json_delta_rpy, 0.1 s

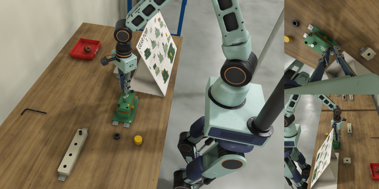R 460 -4 102, 1 0 -100, 79 -62 0, 19. Base. Camera 254 703 822, 12 -68 -72, -98 -21 3

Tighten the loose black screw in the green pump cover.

{}
